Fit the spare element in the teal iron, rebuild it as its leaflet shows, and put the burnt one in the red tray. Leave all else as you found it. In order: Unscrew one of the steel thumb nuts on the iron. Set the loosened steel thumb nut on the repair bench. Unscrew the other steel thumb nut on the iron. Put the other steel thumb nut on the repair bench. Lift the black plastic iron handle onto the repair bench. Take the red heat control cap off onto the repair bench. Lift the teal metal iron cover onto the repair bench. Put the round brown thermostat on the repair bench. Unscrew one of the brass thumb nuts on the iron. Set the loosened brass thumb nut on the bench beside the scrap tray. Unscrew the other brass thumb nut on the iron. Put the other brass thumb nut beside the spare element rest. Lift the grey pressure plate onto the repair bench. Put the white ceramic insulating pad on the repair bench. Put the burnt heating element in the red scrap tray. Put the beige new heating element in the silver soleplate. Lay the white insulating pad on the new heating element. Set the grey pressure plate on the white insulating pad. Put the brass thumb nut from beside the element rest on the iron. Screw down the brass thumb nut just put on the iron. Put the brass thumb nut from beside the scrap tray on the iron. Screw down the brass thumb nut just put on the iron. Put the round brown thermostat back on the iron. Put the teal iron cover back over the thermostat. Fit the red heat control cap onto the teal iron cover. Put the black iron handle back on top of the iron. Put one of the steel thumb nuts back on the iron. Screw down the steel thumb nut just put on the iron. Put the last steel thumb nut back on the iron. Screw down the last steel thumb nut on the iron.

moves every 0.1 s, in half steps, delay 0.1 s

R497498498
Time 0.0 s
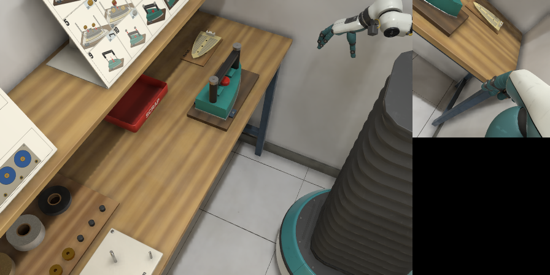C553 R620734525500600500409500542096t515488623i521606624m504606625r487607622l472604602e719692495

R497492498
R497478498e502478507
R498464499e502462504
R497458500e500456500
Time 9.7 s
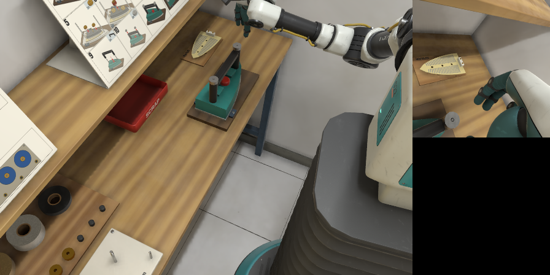C553 R534706513500600500478500598044t514517625i524576626m506576626r490540566l478539560e612682460

R480570507
R486564505
R494550501
R500526497
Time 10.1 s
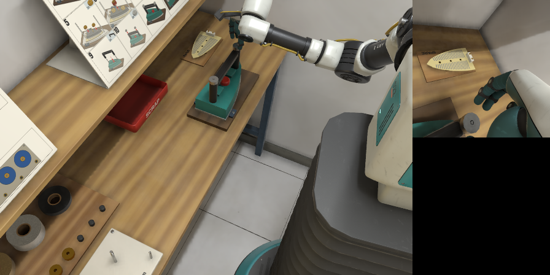C553 R531718515500600500478500598044t514517625i524576626m506576626r490540566l478539560e608687455

R502508497
hold
hold
hold
hold
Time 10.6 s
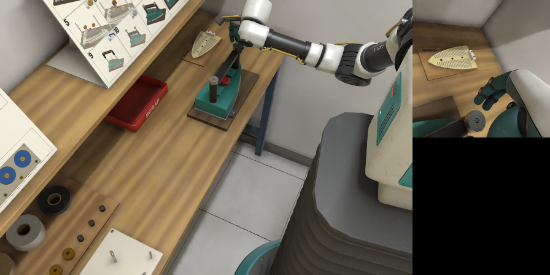C553 R532721515500600500478500598044t514517625i524576626m506576626r490540566l478539560e608688453

R500496497500498500500t501507500i500493500m500493500
R500498497500496500500t501504499i500498499m500498499l500500499
R500498497500496500500t501511498i500494499m500495498r500500498l501500498
R500498497500496500500t500505500i500494500m500494500r500500499l501500500
R500496497500492500500t500502500i500496500m500496500
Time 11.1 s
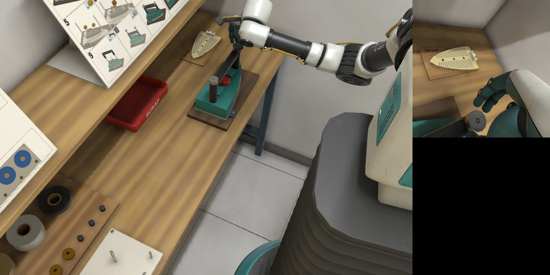C553 R531721514500600500475500597029t515526624i524569625m506570625r490540565l479539559e608688453

R501496498500484500500t500496501i500496501m500496501r500500501l500500501
R500496500500458500500t499500500i500499500m500499500
R500496500500432500500t500509498i499495499m500496499r500500499l500500499
R500496497500418500500t501520495i499491497m500492497r500500497l500500497
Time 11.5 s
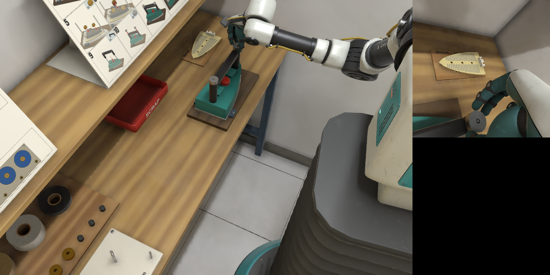C553 R531721515501600500451500587026t515525624i524565625m506566625r490540566l479539560e616684458

R501496496500412500500t502524493i499490497m499490496l501500497
R500496497499412502500i499490497r500500497
R498494499499416502500i498489497m500490497r500500497l501501497
R498494499500446503500
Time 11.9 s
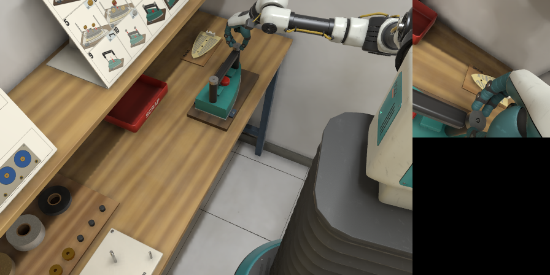C553 R532721514501600500411501545021t516528624i524564625m506565624r490540562l479539556e625671469

R497494498500476503500r500500497
Rt500521493m500491496r500500497l500500498
Rt500519494i499491497m500492496l500500498
Rt500521493i499490497m500491496r500501497l500500498
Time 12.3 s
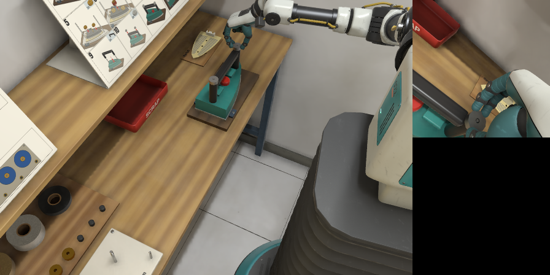C553 R532721514500600500407500536022t516528624i524564625m506564625r490540559l479540553e626669470

R498496499t500511497i499495498m500495498r500500499l500500499
R498500499500502500500t501500500i499500500m500500501r500500501l500500501
R500502500500520500500t500498500i499503500m500502500
R500502500500552500500t500497500i500504500m500504500
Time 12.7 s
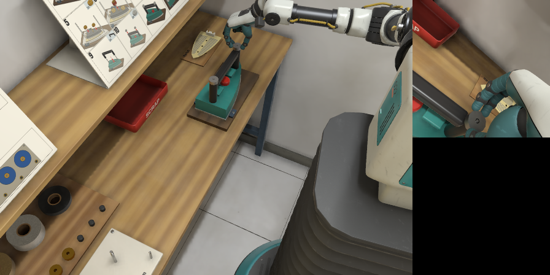C553 R531721515500600500407500537024t516526624i523565625m506564625r490540558l479540553e626669470

R501502498500576500500t500495500i500507500m500508500r500500502l500500502
R500498497501588498500t499495500r500500503l500500503
R500496497501592498500t499497500m500504500r500500504l500500503
R500498497501594498500t499500500r500501503l500500503
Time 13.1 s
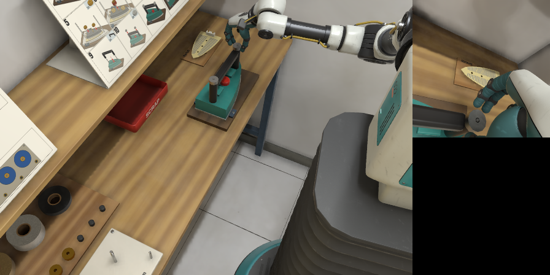C553 R532721515500600500443500582037t516520624i523572625m506572625r490540562l478540556e619682460

R500498497501582498500r500501503
R498498496501548498500r500500502l500500502
R500498497501518498500r500500502
hold
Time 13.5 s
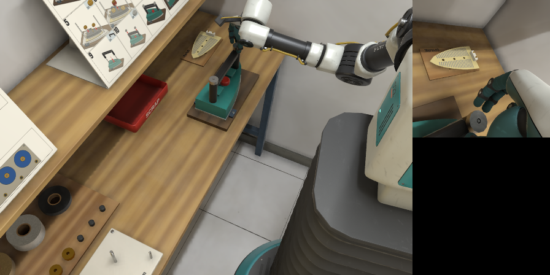C553 R531722515500600500477500597036t515521624i523572625m506572625r491540565l478540559e608688453

Rl501499501
hold
hold
R500496497t500505500i500496500m500495500
R500496497500498500500
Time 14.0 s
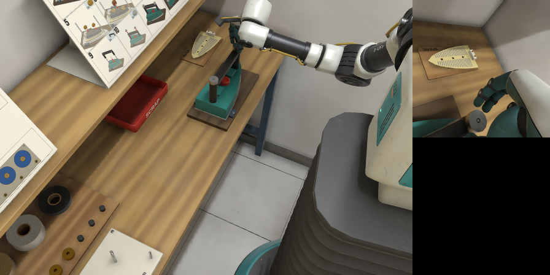C553 R532722515500600500477500597036t515521624i523572625m506572625r491540566l479539560e608688453

R501496498500496500500t500505500i500496500
R501496498500494500500t500499500i500496500m500495500
R500496500500492500500t500499500i500496500
R498496499500486500500i500496500
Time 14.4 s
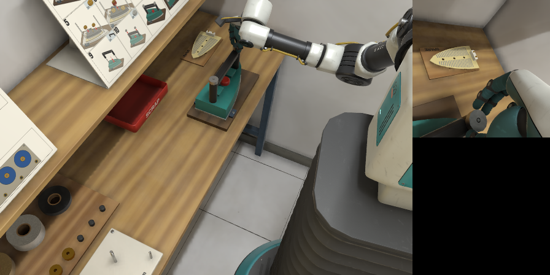C553 R532722515500600500474500597027t515524624i523567625m506566625r491540566l479539560e609688454

R500496497500460500500t500509498m500498499
R500496497500432500500t501518496i499495499m500495498r499500497l500500498
R501496498500414500500t501514497i500496499m500496498l501500497
R500496497499412502500t501514497i499494498m500495498
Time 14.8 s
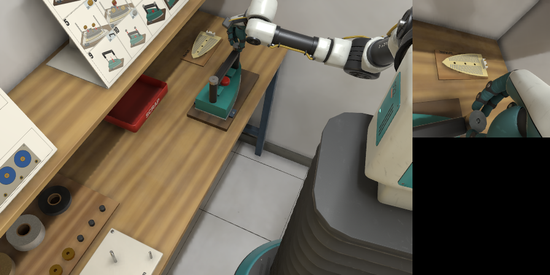C553 R532722515501600500445501584023t516527624i523565625m506564625r490540564l479539559e619681461

R500496497499412502500t500516495i499493497m500493497r500500497l501501497
R498496499499418502500t500519495i499491497m499492497
R498496499500444503500t501521493i499490496m499491496r500500497l500500498
Rt501523492i499488496m499490495r500501497l500500498
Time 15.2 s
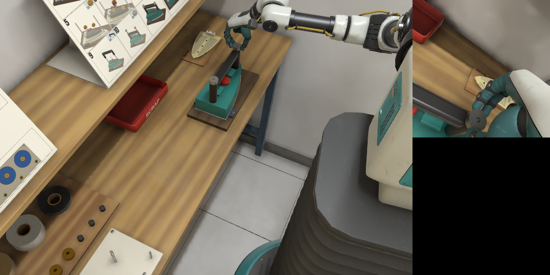C553 R532722515501600500408501540022t516528624i524565625m506564624r490540561l479540555e626670469

Rt501525491i498488496m500490496l500500498
Rr500501497l500501498
Rl500501498
R498494499t500512496i499494498m500495498r500500499l500500499
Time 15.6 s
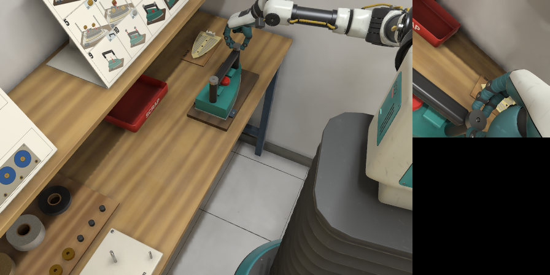C553 R532722515500600500407500536021t516528624i524565625m506563624r490541558l479540553e626669470

R497494498t500499500i501500500m499500500r500500501l500499501
R496494499498500499500t500498500i500502500m500502500
R494492498500500497500t500496500i500504500m500504500
R493494500498500493500t500491500i500511500m500512500r500500502l501500502
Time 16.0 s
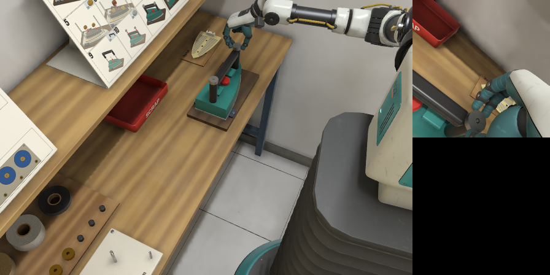C553 R531721515500600500407501536026t516525624i524566625m505564624r490541558l478540553e626669470

R492498501496500489500t499485500i500515501m500516501r500500503l500500503
R490502503495500484500t499486500m501514501r500500504l500500503
R490504500493500480500t499493500r500500504l500500503
R490506500493500477500t500499500
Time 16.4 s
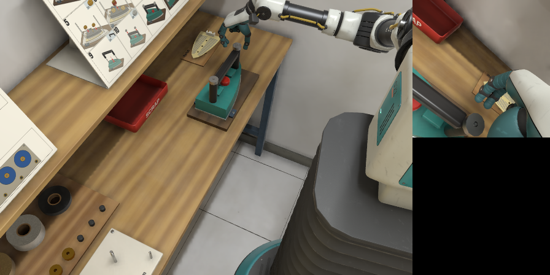C553 R530722515511599496407511536057t515510624i524581626m506581625r490541562l478539557e616674467

R492508501491500476500i500501500r500500502l501500502
R493508500493500477500r500500502
R494504498493500482500t500501500l500500502
R491502508496500489500l500500501
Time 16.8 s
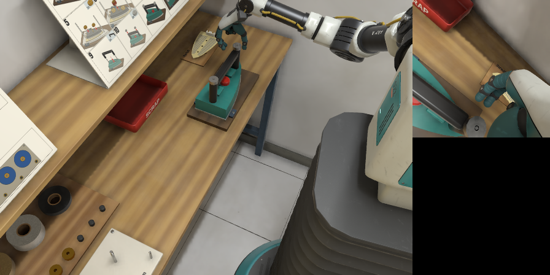C553 R529724516525596490410527535056t515511624i524582626m506582625r490541565l479539559e602677464

R488498529499500494500r500499501
R481496535
R467494530
R457496510t499506500
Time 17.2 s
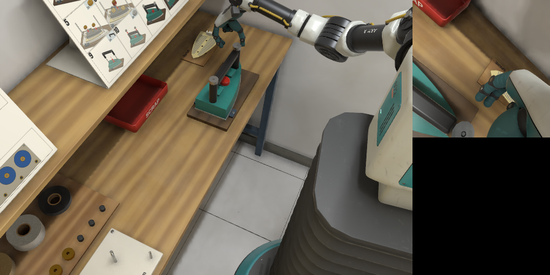C553 R526724522528595489411530534061t514507624i524582626m506582625r490540566l478539559e590674464

R454496485t501507500
R467496465t504507500
R488496453
R512496454t507500501
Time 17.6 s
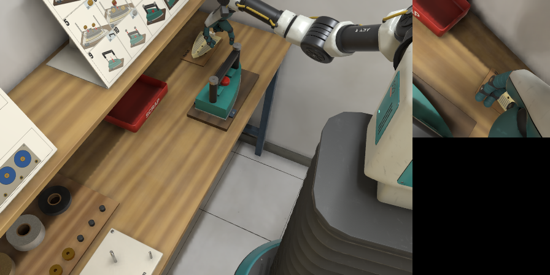C553 R518724518528595489411530534052t514515624i524582626m506582625r490540566l478539559e585675461

R534496468t502498501
R544496488t501494501
R546498510t499491500
R534498528t496491500
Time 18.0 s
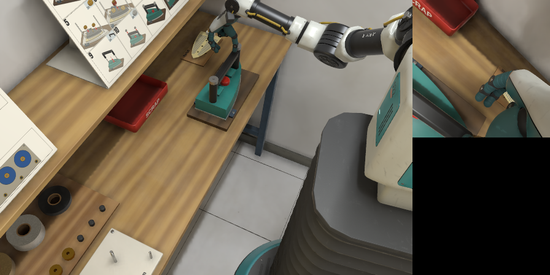C553 R524724513528596490411529534051t520516625i524582626m506582625r490540566l479539559e593678461

R516498542t493492499
R492494544t492497499
R470494533t492503500
R458494508t496505500
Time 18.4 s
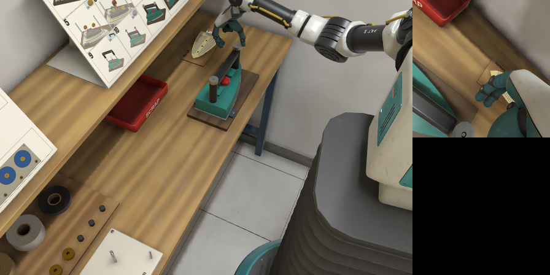C553 R525724522528595489411530535062t513505624i524582626m506582625r490540566l479539559e590674464

R457496484t499505500
R470494467t502505500
R490496454t505504501
R511496453t510502501
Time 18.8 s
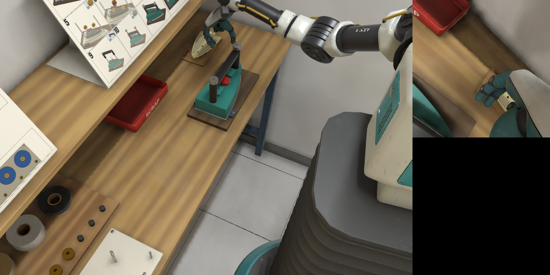C553 R519724518527596490411529534052t506515623i524582626m506582625r490540566l479539559e585675461

R533500463t511497501
R547498485t508493501
R550500508t505489501
R537498528t500490501
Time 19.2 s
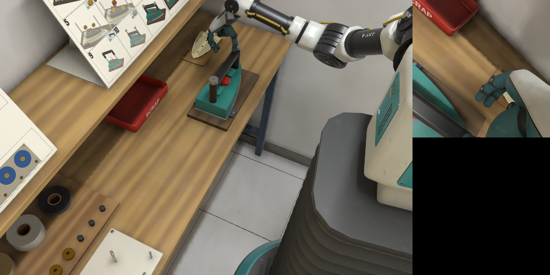C553 R525724514528596490411529534052t522515625i524582626m506582625r490540566l479539559e596678462

R516498542t496492500
R492496544t493496500
R470494533t492501499
R457494510t493506500
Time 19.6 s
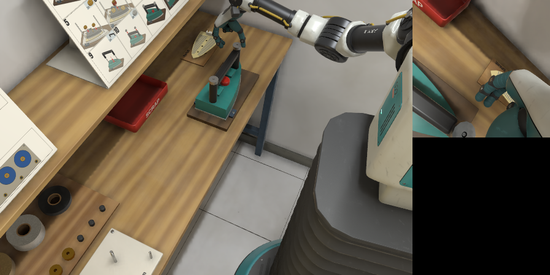C553 R526724522528595489411530535065t516502624i524582626m506582625r490540566l479539559e590674464

R454496485t496509500
R467494467t501510500
R485496453t506510500
R509496452t510506501
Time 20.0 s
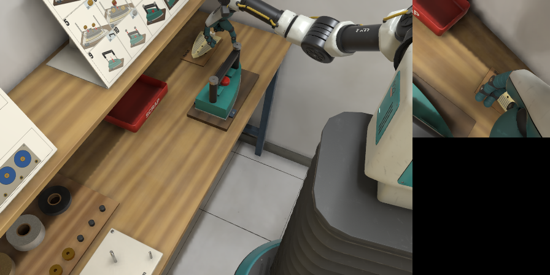C553 R519724519528596490411529534052t506515623i524582626m506582625r490540566l479539559e585675461

R533500460t511500501
R548496484t507496501
R552500507t505491501
R541498519t500490501
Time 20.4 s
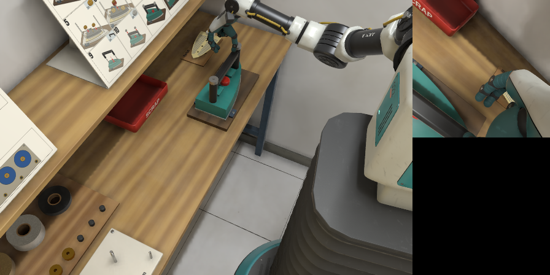C553 R525724514528596490411529534049t522518624i524582626m506582625r490540566l479539559e596678462

R523498515t496491501
Rt493494500
Rt495499500
Rt497501500
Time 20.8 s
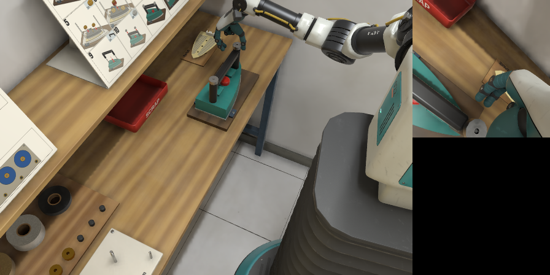C553 R528724516528596490411529535058t517509625i524582626m506582625r490540566l479539559e599677463

Rt499502500
hold
R502496497t500502500
hold
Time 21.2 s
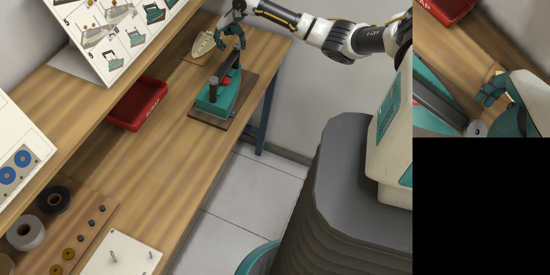C553 R528724516528596490411529534057t515510625i524582626m506582625r490540566l479539559e599677464

R502494497
hold
hold
hold
R495496516
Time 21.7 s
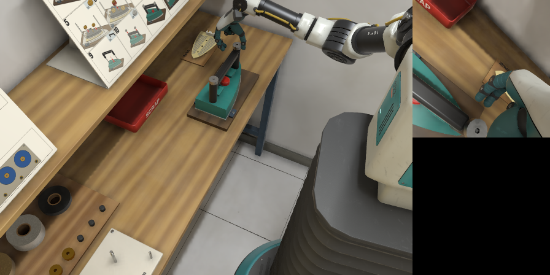C553 R528724516528596490411529534056t515511625i524582626m506582625r490540566l479539559e599677464

R489496534
R473496535
R461496521
R454496498t500506500
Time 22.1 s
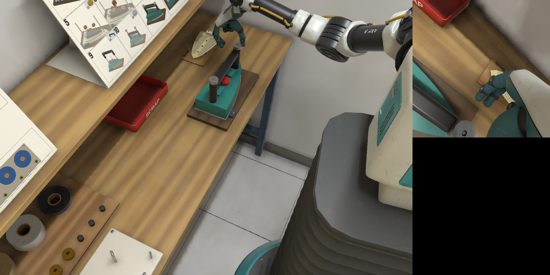C553 R526724522528596489411530535061t514506625i524582626m506582625r490540566l479539559e589674464

R458496476t502507500
R477496457t505507500
R499496449t508504500
R524498455t509499500
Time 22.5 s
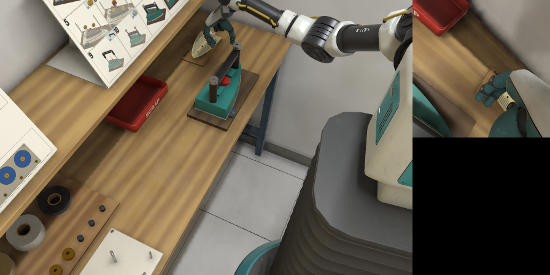C553 R519724518527596490411529534050t511517624i524582626m506582625r490540566l479539559e587676461

R541498473t506496500
R545498497t502495500
R541498519t499494501
R523496535t497495501
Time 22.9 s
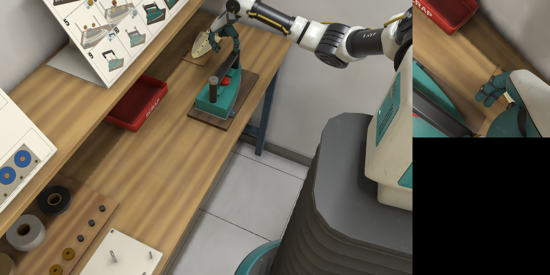C553 R525724514527596490411529534052t521515624i524582626m506582625r490540566l479539559e597678463

R503496542t493496500
R479494537t492500500
R462494524t493505500
R454494498t496507500
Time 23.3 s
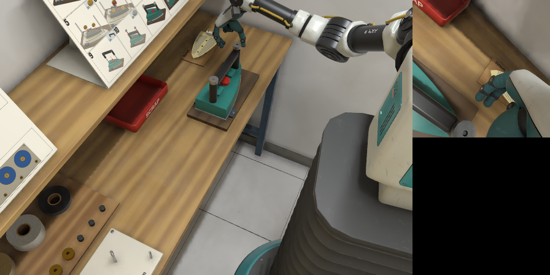C553 R526724522528596489411530535063t514505624i524582626m506582625r490540566l479539559e589674464

R458496476t500508500
R477496457t503506500
R498496450t507504500
R524498455t509500501
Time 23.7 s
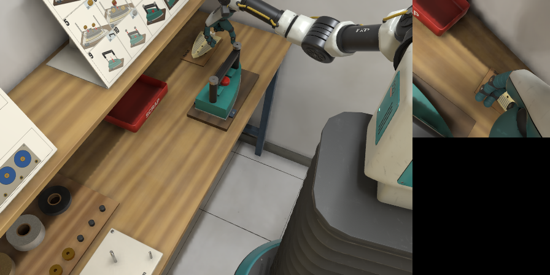C553 R519724519528596490411529534053t507514624i524582626m506582625r490540566l479539559e585675461

R540498470t507495501
R549498495t505491501
R549498515500500503500t501489501
R539490517507500518500t498490500
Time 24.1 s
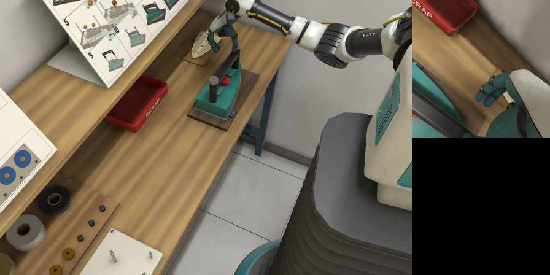C553 R525724514527596490411529534051t521516624i524582626m506582625r490540566l479539559e598678463

R524482508513500532500t495494500
R514476495514500538500t496499500
R507478490512500537500t497502500
R502486491507500523500
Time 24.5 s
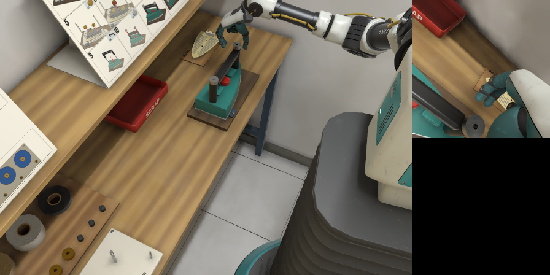C553 R529721516507600498407508536059t516508625i524582626m506582625r490540566l479539559e620672468

R499494494
hold
Rt500501500
hold
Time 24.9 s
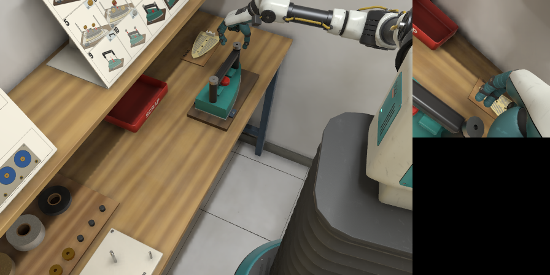C553 R529720515500600500407500536057t515510624i524582626m506582625r490540566l479539559e623671469

hold
R505496496t500506500i500494500m500494500
R508496493t500512500i500488500m500488500
R508496493t500512500i500488500m500488500
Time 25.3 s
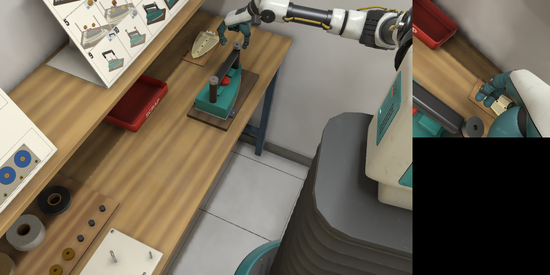C553 R529720516500600500407500536054t515512625i524581626m506581625r490540566l479539559e623671469

R506498495t500511500i500487500m500488500
R505498496t500499500i500494500m500494500
R505498496t500497500i500494500m500494500
R505498496t500504499i499499499m500499499
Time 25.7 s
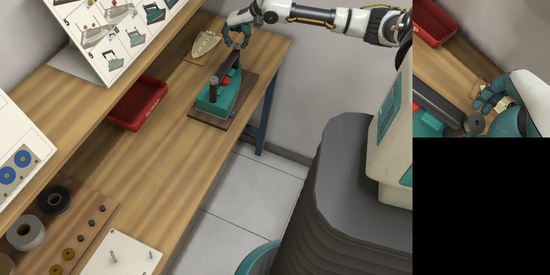C553 R531720515500600500407500536029t515523625i524566626m506566626r490540566l479539559e625669470

R505498496t501513497i499495498m500496498r500500498l500500498
R502496497500498500500t501520496i499493498m500494497r500500497l501500497
R502496497500496500500t501514497
R500496497500492500500i499492498r500500497l501501497
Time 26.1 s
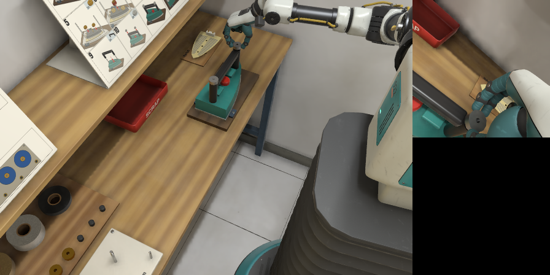C553 R532721515500600500406500535022t515527624i524564625m507564625r490540564l479539557e626668471

R500496497500486500500t501512497m499493498r500500497
R500498497500464500500t501513497l500500498
R501496498500442500500r500500497l500500498
R501496498500428500500t501515496i499492497m500492497l500500498
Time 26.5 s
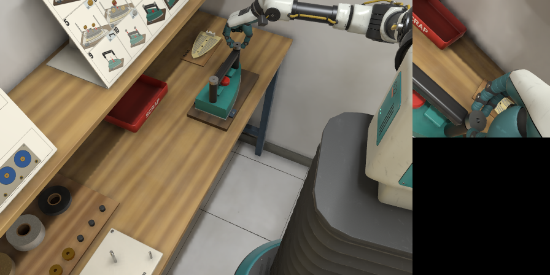C553 R532721515500600500402500519022t515527624i524563625m506564625r490540561l479540555e625666472

R501496498500422500500r500501497l500501498
R500496497500422500500l500501498
R501494496499446502500i498491498
R501490496r499501499l500501499
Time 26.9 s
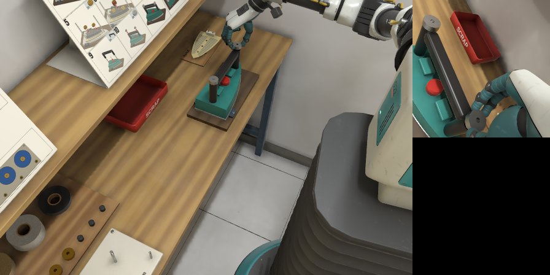C553 R532721515500600501403501474022t516527624i524563625m506564625r490541558l479541552e616666473

R502486497
R501480496
R501478496r500501499
R501480496
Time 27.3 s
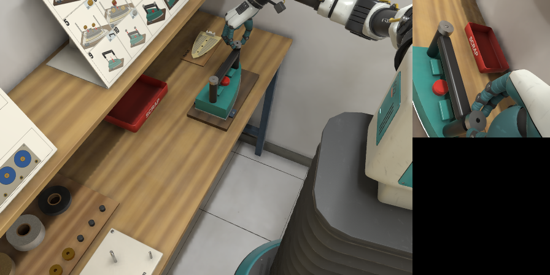C553 R532718514500600500407500464022t515527624i523563625m506564625r490541557l478542551e614665474

R501486498
hold
hold
hold
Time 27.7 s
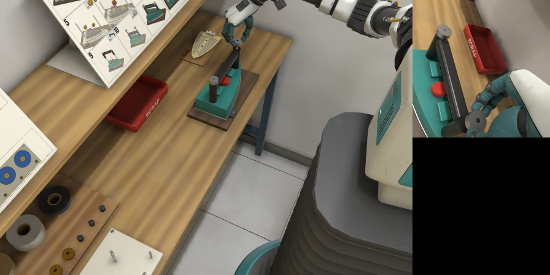C553 R532717515500600500407500464022t515527624i523563625m506564625r490542556l478542551e614664474

R480494480
R459494461500502500500
R437502444501504498500
R427512434501506498500
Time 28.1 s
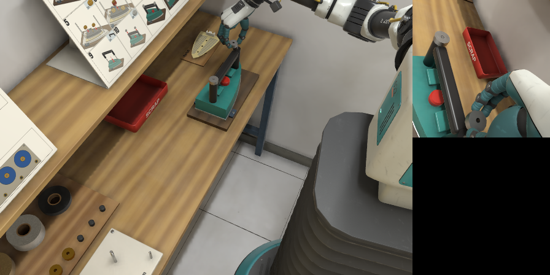C553 R525717509500600500406500465022t515527624i523563625m506564625r490542556l478542551e610669471

R420522427500506500500
R421528425500506500500
R427536424500506500500
R430540424500506500500
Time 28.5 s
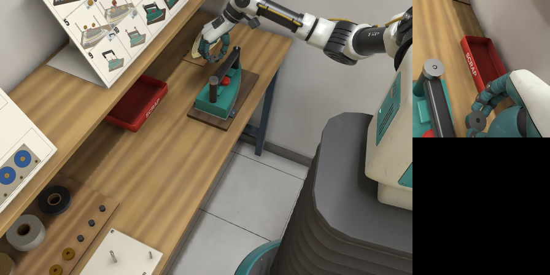C553 R509723495501600499405501469022t515527624i523563625m506564625r490542556l478542551e597680460

R434544422500506500500
R437544422501508498500
R447546417501510498500
R461548413503510500500
